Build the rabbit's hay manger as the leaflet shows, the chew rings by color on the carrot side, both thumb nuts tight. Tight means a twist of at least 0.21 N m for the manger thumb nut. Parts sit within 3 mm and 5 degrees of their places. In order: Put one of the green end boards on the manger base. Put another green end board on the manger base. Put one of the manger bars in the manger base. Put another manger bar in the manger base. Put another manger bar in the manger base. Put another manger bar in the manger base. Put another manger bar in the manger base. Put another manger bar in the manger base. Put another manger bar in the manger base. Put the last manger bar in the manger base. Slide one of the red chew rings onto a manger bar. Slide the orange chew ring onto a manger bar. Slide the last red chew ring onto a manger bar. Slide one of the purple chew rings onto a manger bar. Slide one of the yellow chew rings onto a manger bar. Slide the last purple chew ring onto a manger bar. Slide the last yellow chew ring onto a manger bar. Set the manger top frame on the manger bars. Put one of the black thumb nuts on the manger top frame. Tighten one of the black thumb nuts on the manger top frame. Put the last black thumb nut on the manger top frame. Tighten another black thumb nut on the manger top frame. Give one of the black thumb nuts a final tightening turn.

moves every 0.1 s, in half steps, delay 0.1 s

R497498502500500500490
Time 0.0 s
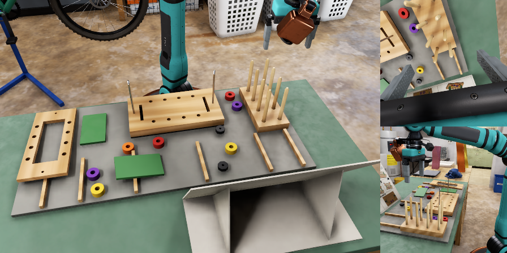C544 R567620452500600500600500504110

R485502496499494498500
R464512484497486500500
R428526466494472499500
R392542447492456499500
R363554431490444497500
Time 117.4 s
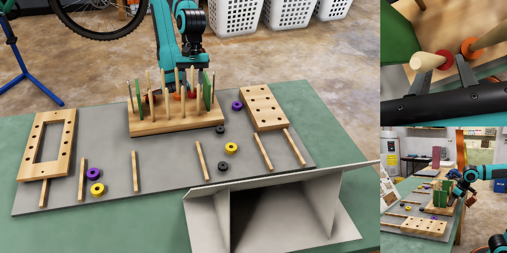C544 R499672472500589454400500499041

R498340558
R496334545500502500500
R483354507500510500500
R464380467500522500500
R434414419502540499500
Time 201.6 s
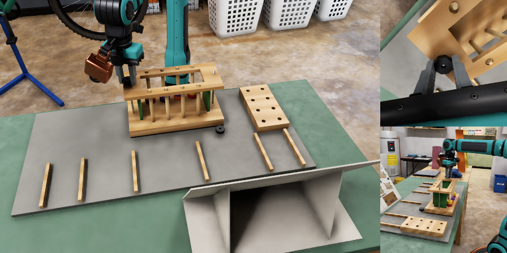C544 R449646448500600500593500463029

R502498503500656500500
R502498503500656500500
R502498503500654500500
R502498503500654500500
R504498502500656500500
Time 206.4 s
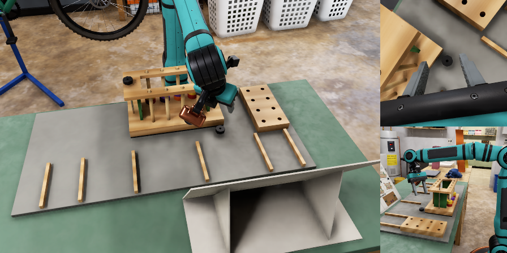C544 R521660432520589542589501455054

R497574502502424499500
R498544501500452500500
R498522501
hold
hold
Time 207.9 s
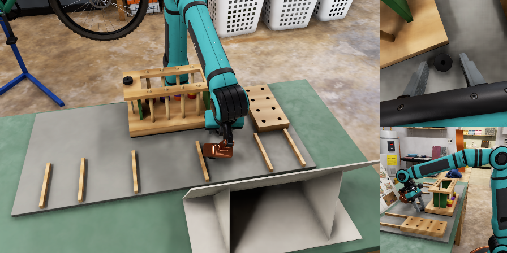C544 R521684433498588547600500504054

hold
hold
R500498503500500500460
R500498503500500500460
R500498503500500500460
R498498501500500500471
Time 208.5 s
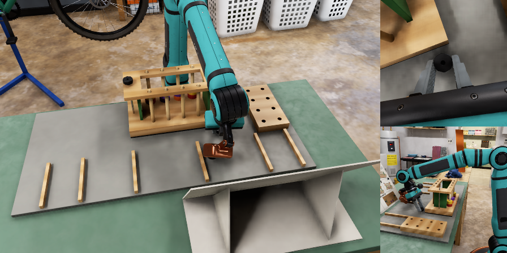C544 R521684433498588547600501504029

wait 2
R500484503
R501460504500498500500
R507424510499486498500
R520388520500466500500
R535360531500442500500
R550340545500418500500
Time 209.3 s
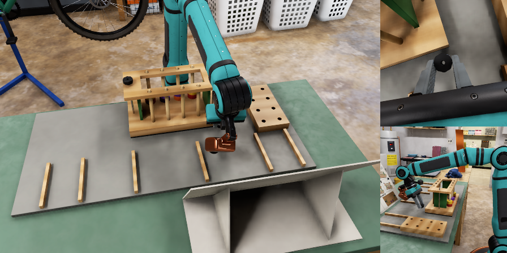C544 R522676433495589546600500509029

R553338553500398500500
R550350562500382500500
R542376564501372502500
R528408566501368502500
R516438565501366502500
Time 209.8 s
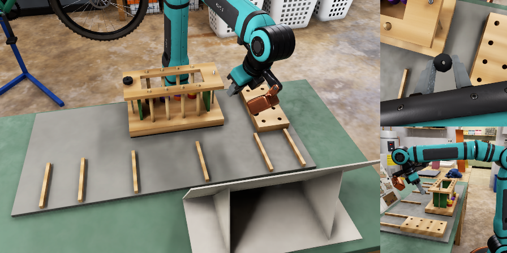C544 R531648443469589533574501567029

R503464565501366502500
R489482563501366502500
R474490563500366500500
R459496562500368500500
R442496562500370500500
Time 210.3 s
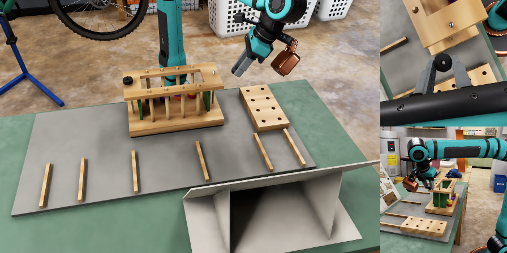C544 R533641453453588502504500600029

R436498554500386500500
R439498545500410500500
R454498531500440500500
R473498517500466500500
hold
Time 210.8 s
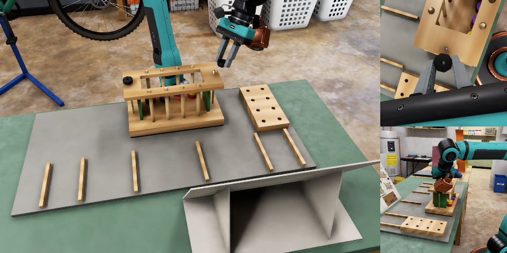C544 R522641464466589468432500573029

R496498505
hold
hold
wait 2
R490500490
R480502480
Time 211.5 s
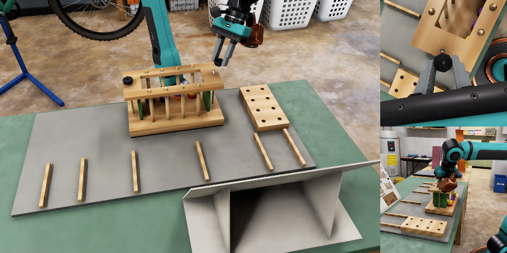C544 R520640465468589466427500569029

R477506475
R476508478
R485510486
R491512494
hold
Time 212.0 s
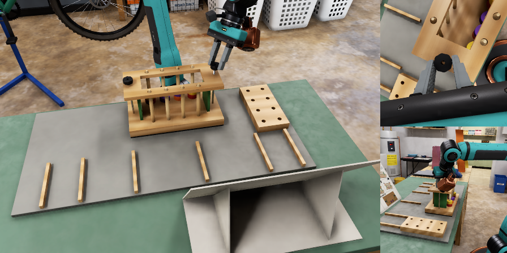C544 R517642461468589466427500569029

hold
hold
hold
R501504502
R501510502
hold
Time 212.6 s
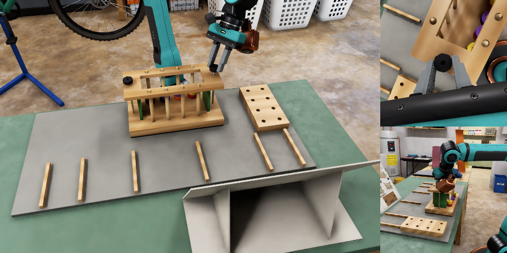C544 R516643460468589466427500569029

R500508503500500500511
R500502503
hold
hold
R498498501499496498500
R500498500505484494500
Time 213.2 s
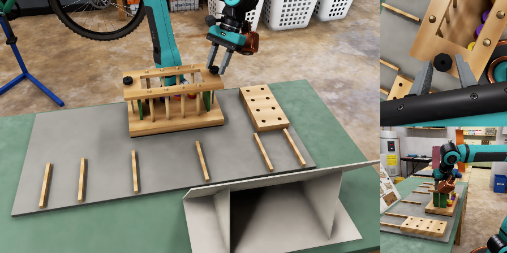C544 R516645460468589466427500569040

R502500499513466488500
R504500499523448484500
R503500500531436482500
R503500500534430482500
R501500502538426485500
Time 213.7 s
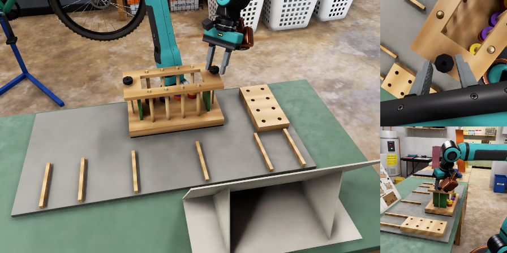C544 R517645460481593469414500551040

R500498503541424488500
R498496504540426491500
R498498504538432495500
R497498502533442498500
R498498504523460501500
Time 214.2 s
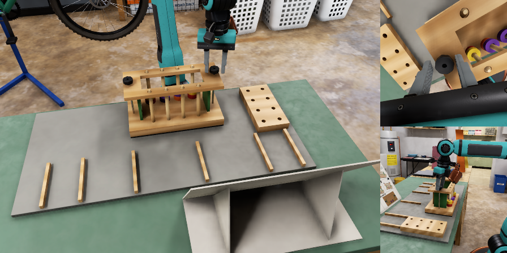C544 R517645460499600490400500506040

R498498504513478501460
hold
hold
hold
hold
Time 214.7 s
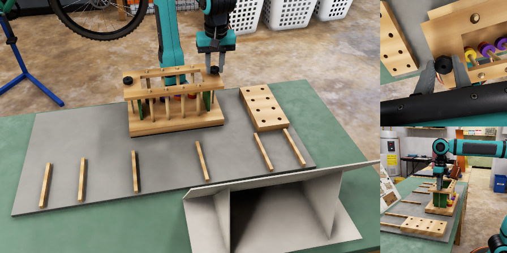C544 R517645460500600500401500488029

R500498503500500500500
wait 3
R500500503500508500500
R500500503500546500500
R500500503500590500500
R500500503500626500500
R500500503500646500500
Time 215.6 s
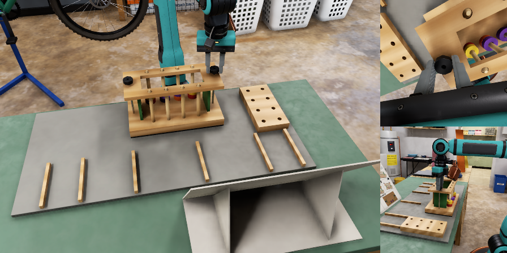C544 R516645460500600500401500512029

R500500503500654500500
R500500503500656500500
R500500503500656500500
R500500503500656500500
R500500503500656500500
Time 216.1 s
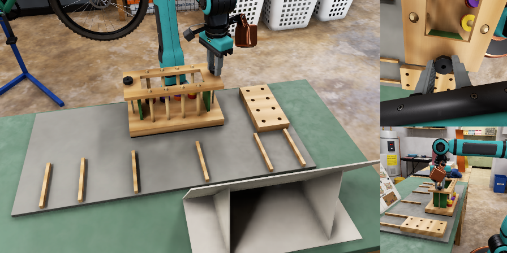C544 R516645460500600500447500585029

R500500503500656500500
R500500503500654500500
R501500502500654500500
R501500502500654500500
R501500502500656500500
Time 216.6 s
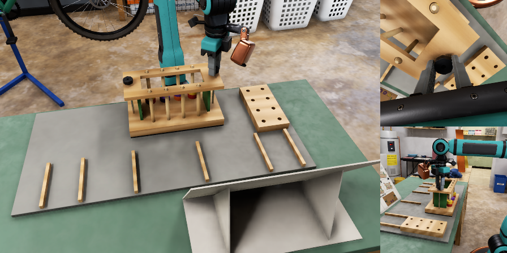C544 R516645460500600500544500590029

R501500502500656500500
R501500502500656500500
R498500501500656500500
R498500501500656500500
R498500501500654500500
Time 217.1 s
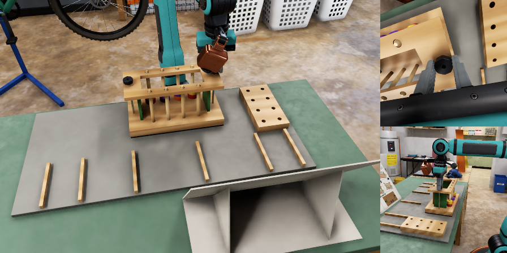C544 R516645461500600500600500500029

R498500501500654500500
R498500501500654500500
R498500501500656500500
R498500501500656500500
R498500501500656500500
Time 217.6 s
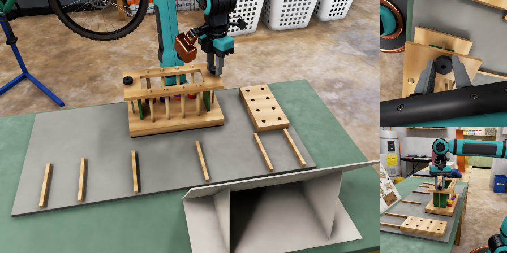C544 R517646461500600500553500415029

R498500501500656500500
R498500501500654500500
R498500501500654500500
R500500503500654500500
R500500503500636500500
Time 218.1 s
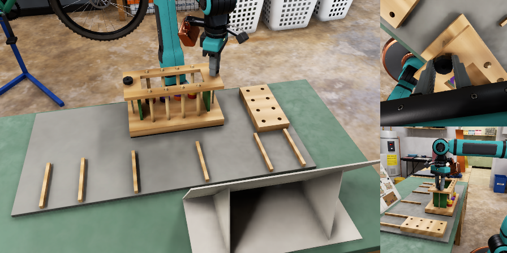C544 R517646460500600500456500410029

R500500503500594500500
hold
hold
hold
hold
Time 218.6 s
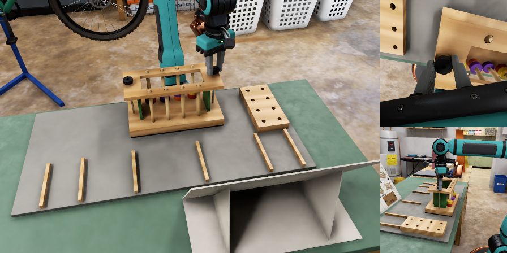C544 R517646460500600500418500443029

hold
R500500503500454500510
R500500503500408500507
R500498503500368500500
R498496501500352500500
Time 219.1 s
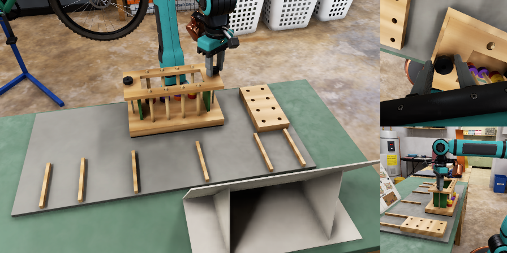C544 R517646460500600500428500431036

R498496501500348500500
R498498501498346501500
R500498503498346501500
R500498503498344501500
R500498503500344500500
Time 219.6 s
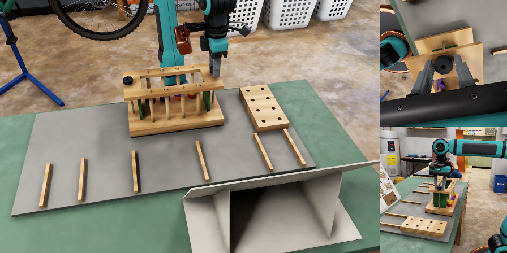C544 R516646460500600500527500404036

R500498503500344500500
R500498503500346500500
R500498503499346498500
R500498503499346498500
R498498501499344498500
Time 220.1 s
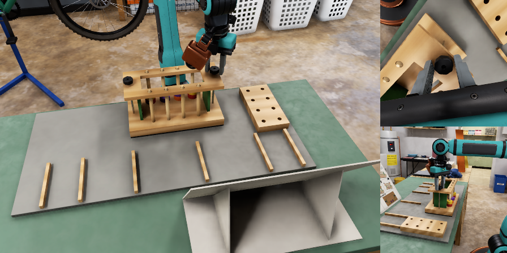C544 R516646461500600500593501462036

R498498501500344500500
R498498501500344500500
R501498502500344500500
R501498502499344498500
R500498503499344498500
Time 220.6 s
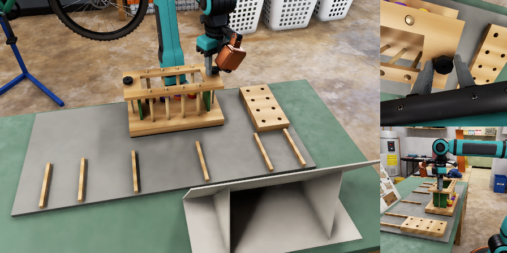C544 R516646460500600500574500567036

R500498503499346498500
R500498503500346500500
R498498501500346500500
R498498501500344500500
R498498501500344500500
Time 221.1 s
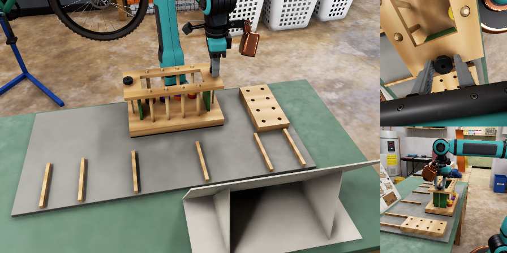C544 R517646460500600500483500598036

R500498503500344500500
R500498503500346500500
R500498503501402502500
R500498503501488502500
R501498502500572500464
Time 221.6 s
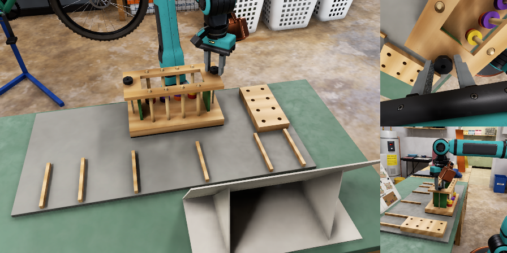C544 R516646461500600500412500547036

R500498500500624500500
R500498500500646500500
R498498501500652500500
R498498501500654500500
R498498501500656500500
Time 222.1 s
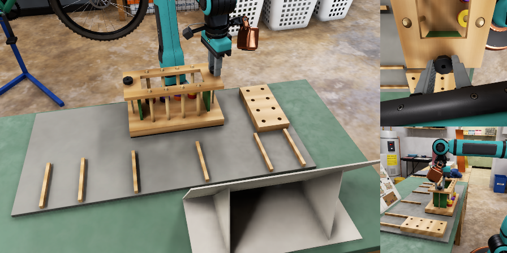C544 R517646461500600500461500592028

R498498501500656500500
R500498503500656500500
R500498503498656501500
R500498503498656501500
R500498503498656501500
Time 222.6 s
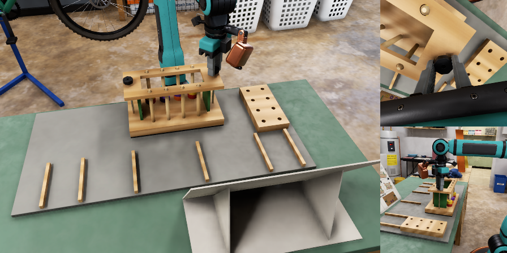C544 R517646460500600500566500576028

R500498503500656500500
R500498503500654500500
R500498503500654500500
R500498503500654500500
R500498503500656500500
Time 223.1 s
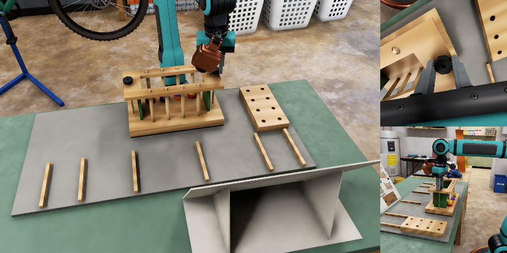C544 R516646460500600500599500484028

R500498503500656500500
R500498503500656500500
R500498503500656500500
R500498503500656500500
R500498503500656500500
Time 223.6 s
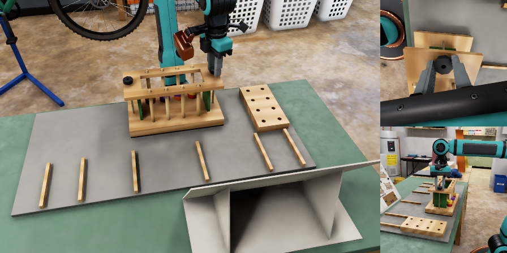C544 R516646460500600500539500408028

R500498503500656500500
R500498503500656500500
R500498503500654500500
R500498503500642500500
R500498503500602500500
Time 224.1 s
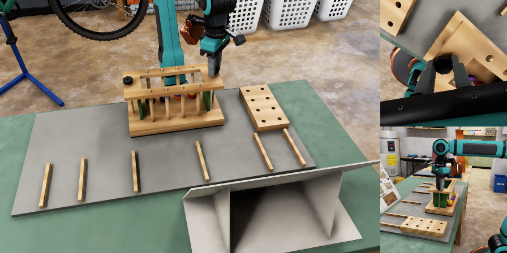C544 R516646461500600500442500418028

hold
hold
hold
hold
hold
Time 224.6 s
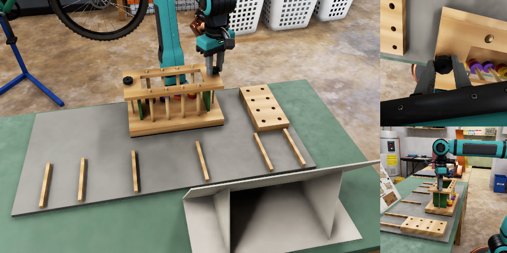C544 R516646461500600500418500443028

R500498503500456500510
R500498503500410500508
R498498501500370500500
R500498500500352500500
R500498500500348500500
R501498502500346500500
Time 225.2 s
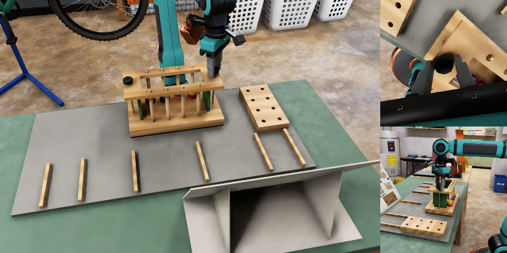C544 R516646461500600500458500409036

R500498503500346500500
R500498503500344500500
R500498503498344501500
R500498503498344501500
R500498503498344501500
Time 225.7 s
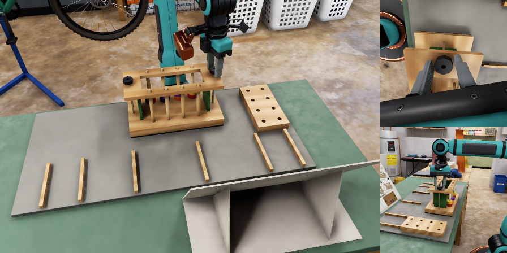C544 R516646460500600501555501416036

R498498501500344500500
R498498501500344500500
R498498501499346498500
R500498503499346498500
R500498503499346498500
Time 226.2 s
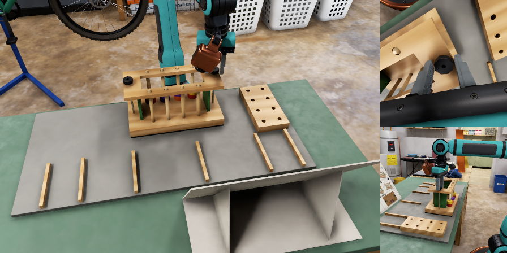C544 R516646460499600500600501502036

R500498503500344500500
R501498502500344500500
R500498503500344500500
R500498503500346500500
R498498501500346500500
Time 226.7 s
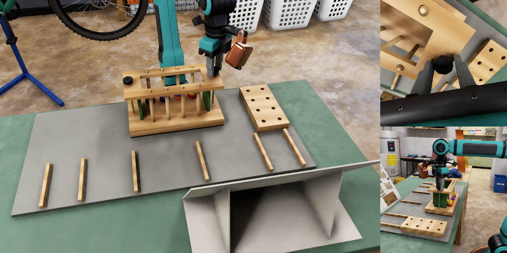C544 R517646460500600500551500586036

R498498501500344500500
R500498500500344500500
R500498503500344500500
R500498503500346500500
R500498503501346502500
